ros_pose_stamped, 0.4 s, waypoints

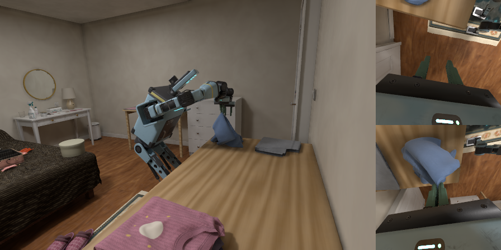R 551 14 1040, -1 23 -97, -99 -11 -1, 4. L 513 332 959, 0 -9 -100, -100 0 0, 40. Base. Camera 1000 -1531 1333, -43 87 -24, 90 43 -4
right_pose: {position: {x: 0.5512, y: 0.0145, z: 1.0402}, orientation: {x: -0.740, y: 0.663, z: 0.081, w: 0.081}}
right_gripper: {position: 0.0039}
left_pose: {position: {x: 0.5126, y: 0.3316, z: 0.9589}, orientation: {x: 0.706, y: -0.707, z: 0.033, w: 0.032}}
left_gripper: {position: 0.0403}
base: {forward: 0.0000, left: 0.0000, turn_left: 0.000}

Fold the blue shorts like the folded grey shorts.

right_pose: {position: {x: 0.5408, y: -0.0526, z: 1.0742}, orientation: {x: -0.772, y: 0.627, z: 0.078, w: 0.068}}
right_gripper: {position: 0.0000}
left_pose: {position: {x: 0.5132, y: 0.3104, z: 0.9587}, orientation: {x: 0.707, y: -0.707, z: 0.018, w: 0.019}}
base: {forward: 0.0000, left: 0.0001, turn_left: 0.000}
